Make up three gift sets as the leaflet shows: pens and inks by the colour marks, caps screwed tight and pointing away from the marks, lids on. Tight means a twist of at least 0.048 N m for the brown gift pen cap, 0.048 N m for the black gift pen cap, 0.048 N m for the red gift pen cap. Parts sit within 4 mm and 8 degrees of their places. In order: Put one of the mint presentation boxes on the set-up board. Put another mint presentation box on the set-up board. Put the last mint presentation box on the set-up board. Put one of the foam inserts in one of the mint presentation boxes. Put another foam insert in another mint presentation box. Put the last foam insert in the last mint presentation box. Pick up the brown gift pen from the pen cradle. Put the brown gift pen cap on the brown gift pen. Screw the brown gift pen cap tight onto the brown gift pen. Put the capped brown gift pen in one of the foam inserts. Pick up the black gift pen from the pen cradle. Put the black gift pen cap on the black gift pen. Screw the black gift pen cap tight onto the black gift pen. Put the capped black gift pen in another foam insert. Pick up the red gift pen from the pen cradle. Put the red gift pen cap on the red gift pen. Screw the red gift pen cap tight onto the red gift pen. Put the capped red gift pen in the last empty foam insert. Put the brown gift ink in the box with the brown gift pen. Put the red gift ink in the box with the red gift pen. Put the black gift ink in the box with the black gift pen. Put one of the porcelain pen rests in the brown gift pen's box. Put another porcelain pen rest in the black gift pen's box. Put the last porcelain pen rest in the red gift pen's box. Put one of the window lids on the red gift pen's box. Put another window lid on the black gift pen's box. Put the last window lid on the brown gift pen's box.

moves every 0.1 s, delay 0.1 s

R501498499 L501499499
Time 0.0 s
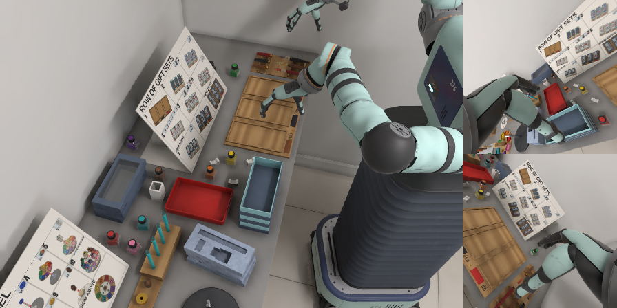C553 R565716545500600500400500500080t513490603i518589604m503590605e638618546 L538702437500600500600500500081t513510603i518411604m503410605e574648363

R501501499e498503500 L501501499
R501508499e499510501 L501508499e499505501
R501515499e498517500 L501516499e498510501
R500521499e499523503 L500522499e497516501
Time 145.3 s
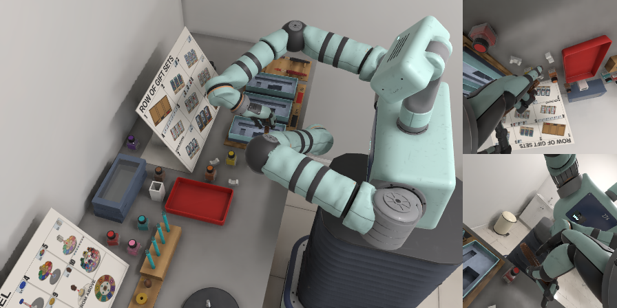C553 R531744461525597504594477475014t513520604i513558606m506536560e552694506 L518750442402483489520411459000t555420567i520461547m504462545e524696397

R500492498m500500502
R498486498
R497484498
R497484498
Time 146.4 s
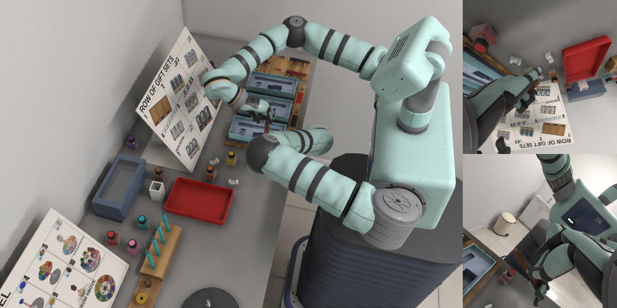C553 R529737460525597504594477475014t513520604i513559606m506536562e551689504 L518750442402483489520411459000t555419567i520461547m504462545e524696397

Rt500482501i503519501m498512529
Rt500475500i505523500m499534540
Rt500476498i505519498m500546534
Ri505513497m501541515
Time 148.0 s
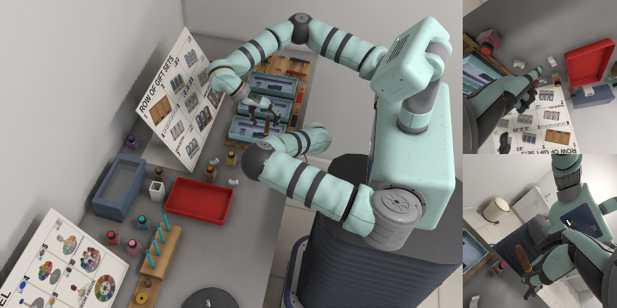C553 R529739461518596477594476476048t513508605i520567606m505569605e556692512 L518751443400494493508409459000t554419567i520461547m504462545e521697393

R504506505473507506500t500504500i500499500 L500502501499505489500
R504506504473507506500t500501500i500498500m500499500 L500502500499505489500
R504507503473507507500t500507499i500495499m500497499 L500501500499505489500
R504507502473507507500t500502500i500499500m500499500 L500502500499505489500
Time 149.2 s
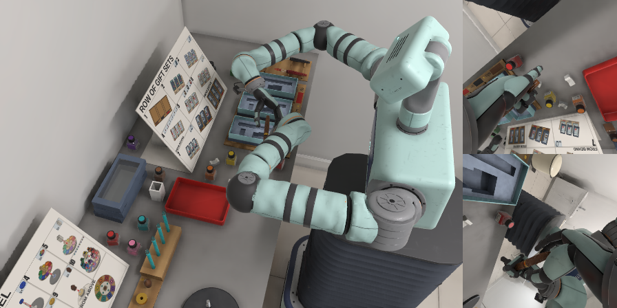C553 R531745463488540409595532502040t513513605i520565605m505566605e580713531 L518757446411543515454416470000t554419567i520461547m504462545e513701373

R501498499506480545500 L502502500498505489500
R501498499506480545500 L502501500498505489500e499509490
R501498499506481545500 L502501500499505489500
R501498499506481544500 L502502500499505489500
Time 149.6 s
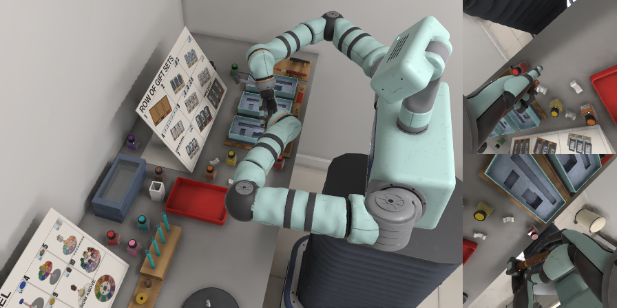C553 R531745463488540409547583530040t513513605i520565605m505566605e586706535 L519759446421558520438425476000t554419567i520461547m504462545e512703369

R501498499506480544500 L503502500499505489500
R501498499505480545500 L503501500499505489500
R501499500505481545500 L503501500499505489500
R501499500505481545500 L503501500499505489500
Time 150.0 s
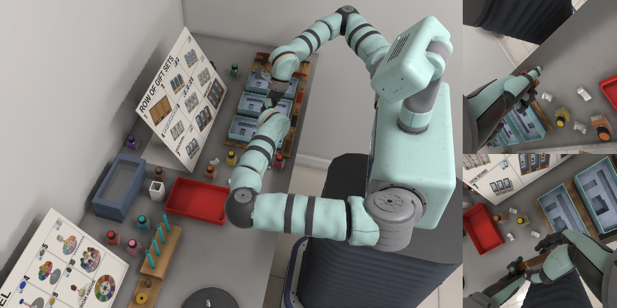C553 R531745463488541409464583542040t513513605i520565605m505566605e601705541 L521761447436573524423438484000t554419567i520461547m504462545e512706366

R501499499505480545500 L503501500499505489500
R501499499505480545500 L503502499499505489500
R500499499504481545500 L502502499499504489500
R500500499504481545500 L503501500499504489500
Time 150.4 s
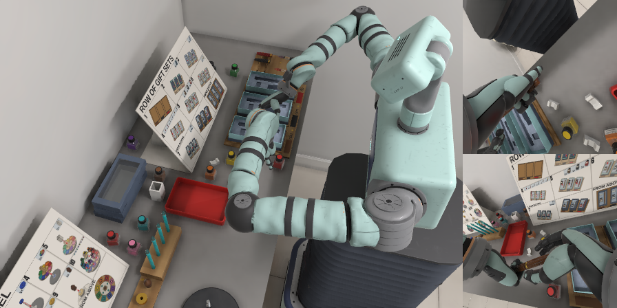C553 R531745463489541409414542530040t513513605i520565605m505566605e611706542 L522763447449582527414450490000t554419567i520461547m504462545e512708365

R500500500505481545500 L503500500499505489500
R499500501505481545500e487489500 L503501499498505489500
R499500501504481545500 L504501499499505489500
R501500499504480544500 L504500499499505490500
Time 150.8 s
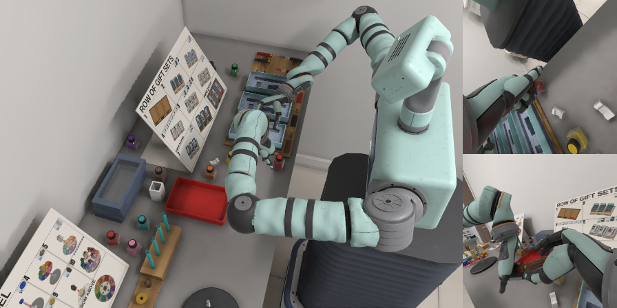C553 R531745463487541409406466498040t513513605i520565605m505566605e611707542 L524764448468591528406467499000t554419567i520461547m504462545e513712366

R502500499505480544500 L503500499499504492500
R501500499505480545500 L502500499499503494500
R500499499505480545500 L502499499
R500499498506480544500 L501499499500500499500
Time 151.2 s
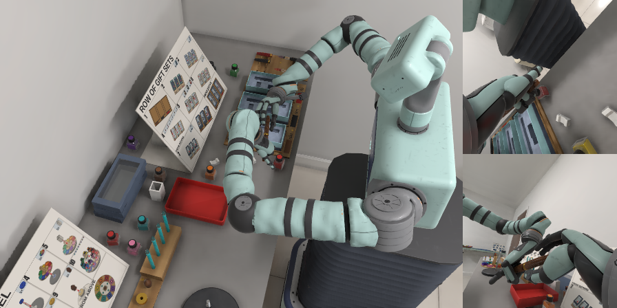C553 R531745463488540409454416470040t513513605i520565605m505566605e603716539 L525765448478594528403476503000t554419567i520461547m504462545e514713367

R500499498506480545500
R500498498505480545500t500502500i500499500m500499500e469511487
R500498499506480544500t500505500i500495500m500495500
R500498499506480543500
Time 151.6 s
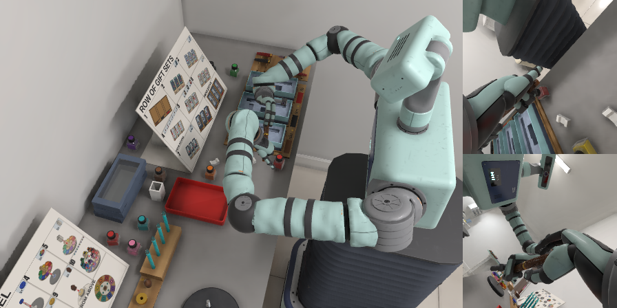C553 R532745463488540409527414458037t513515605i520564605m505564605e591721535 L525765448478594528403476503000t554419567i520461547m504462545e514713367

R499497498504484535500t500502500i500499500m500499500
R499497498503489524500t501508499i500497500m500497500
R500498499502494514500t500501500i500499500m501500500
Ri500499500m500499500
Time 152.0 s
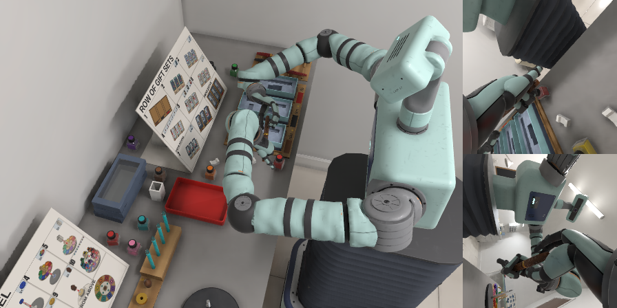C553 R531745463488540409564434462028t513520604i520561605m505561605e585721532 L525765448478594528403476503000t554419567i520461547m504462545e514713367

L501498499
hold
R501498498t500501500i500499500
Rt500505500i500495500m500496500
hold
Rt500505500i500495500m500496500
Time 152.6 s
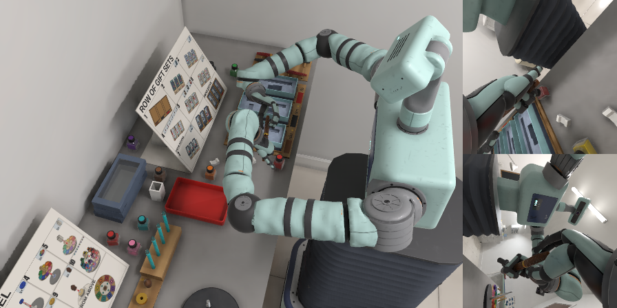C553 R531745463488540409566435463025t513521605i520558605m505559605e585721532 L525765448478594528403476503000t554419567i520461547m504462545e514713367

Rt500504500i500495500m500495500
Rt500504500i500495500
Rt500504500i500495500m500495500
Rt500505500i500494500m500495500
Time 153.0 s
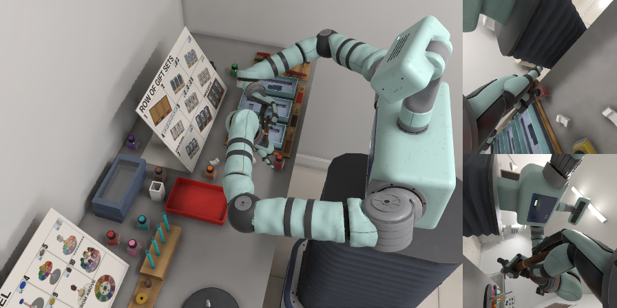C553 R531745463488540409566435463016t513525605i520553605m505554605e585721532 L525765448478594528403476503000t554419567i520461547m504462545e514713367

Rt500501500m500495500
Ri500500499m500495500
Rt500507498i499496498m500499499
Rt501515496i499493498m500497498
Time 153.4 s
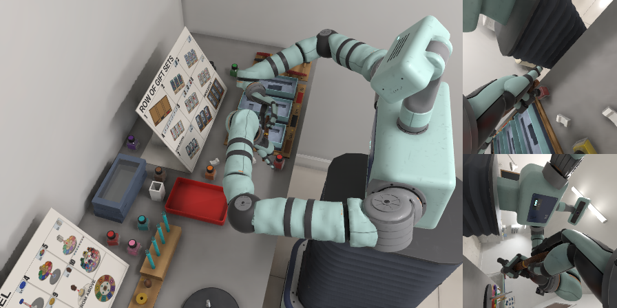C553 R531745463488540409566435463010t513526605i520550606m505548605e585721532 L525765448478594528403476503000t554419567i520461547m504462545e514713367

Rt502521493i498490497m500495497 Lt497499500i500498497m500498497
Rt503519493i498489496m500494497 Li500499499m500498499
Ri497487495m500494497 Li500499504m500499505
Rt503512496i498489496m500496498 Lt501501500i499498510m500497514
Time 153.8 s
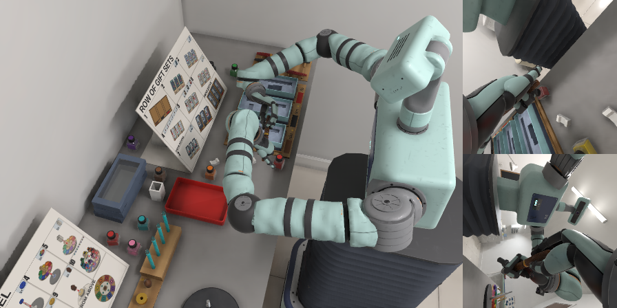C553 R531745463488540409566435463005t512531604i521550606m505548604e585721532 L525765448478594528403476503000t552418567i520462546m504463544e514713367

Lt502501500
R501499498 Li499498508m500497512
R500500496 Li500497506m500497508
R500501492 Li500498505m500497507
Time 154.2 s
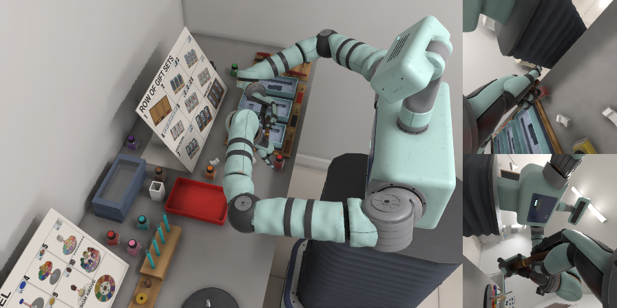C553 R531745463488540409566435463005t512530604i522549606m506547604e585721531 L525765448478594528403476503000t553419567i519460556m504461557e514713367

R500502489e493499497
R500502488e492497497 Lm500499501
R499502489e492499496 Lt499499500i500500499
R500501493e494498497 Lt498499499m500500498
